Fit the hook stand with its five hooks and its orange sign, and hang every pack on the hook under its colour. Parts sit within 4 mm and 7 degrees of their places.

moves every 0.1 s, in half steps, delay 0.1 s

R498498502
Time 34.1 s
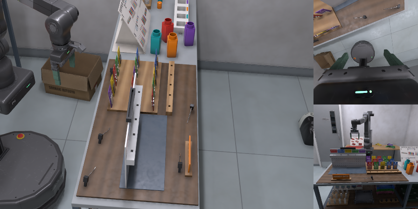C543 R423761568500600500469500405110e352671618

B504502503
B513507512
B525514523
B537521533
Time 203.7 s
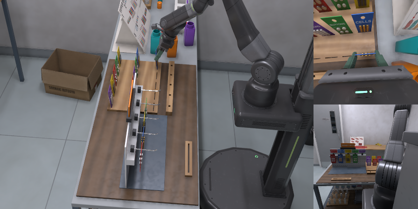C543 R515824692461592503506499600054e576694650

hold
hold
R498476498
R497452493500502502500
R505444466501510504500
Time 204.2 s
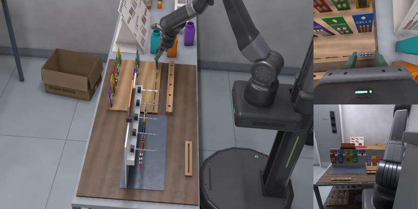C543 R515821692461592503506499600054e578692648

R513450435503520507500
R516458411503522507500
R516468401500520508500
R517476397497516505500
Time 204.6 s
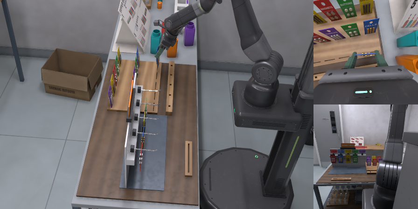C543 R517811677458590510520498598054e586683633

R515480395493512503500
R515484393492508500500
R517486393492506498500
R521490394493504496500
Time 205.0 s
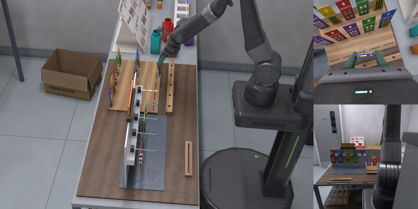C543 R520807654458590510528503596054e592678621

R522492392491504494500
R524494393493502493500
R523494395496500491500
R523494395500498492500
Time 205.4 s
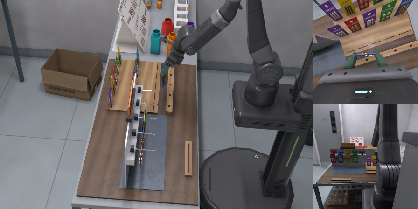C543 R525806631462592507530505595054e597675611

R523494395502498492500
R521492396506496493500
R515490397507494495500
R509486396508492502500
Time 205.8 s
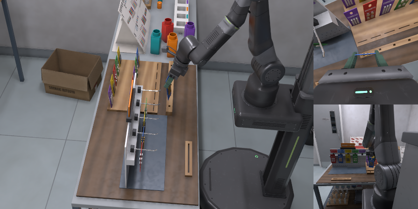C543 R529804608467594509528500596054e602674602

R504484397507490506500
R501482396506488509500
R497482395504486511500
R495484393500484512500
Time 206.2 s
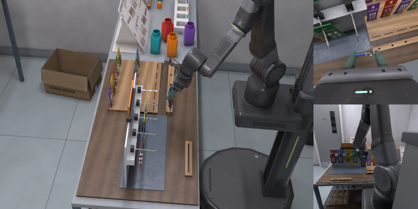C543 R529800585461591512520496598054e605674593

R497484393497482514500
R495484393496482511500
R493486394494486509500
R490490406497492505500
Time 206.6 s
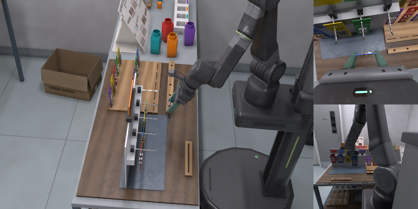C543 R528797561452588505508498600054e606676586

R490492420497494504500
R491494443
R493494466
R496496481500500500500
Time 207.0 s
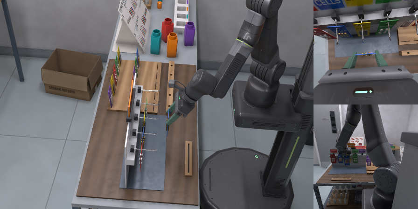C543 R526796546450586502505500600054e605678580

R500498490
R501498496
hold
hold
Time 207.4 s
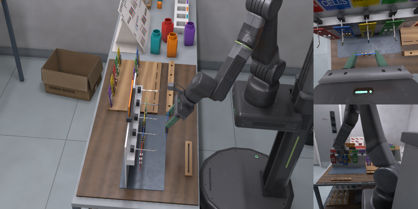C543 R526795543450587503505500600054e605678579

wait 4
R501500506
hold
hold
hold
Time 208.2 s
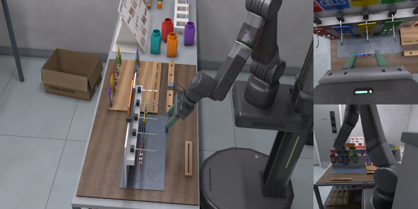C543 R525796544450587503505500600054e605678579

R498500481
R492504458
R489510434
R484512425
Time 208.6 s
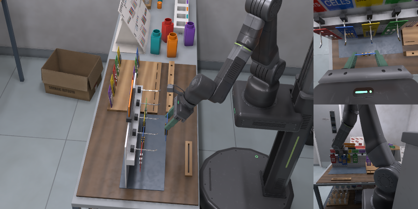C543 R524796538450587503505500600054e603681573

R473512442
R462510466
R461508490
R465508501
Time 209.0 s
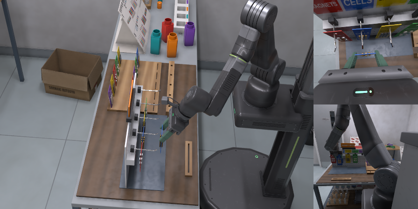C543 R517799526450587503505500600054e597686567

R463504503
R459500502
R463500503
R469500504
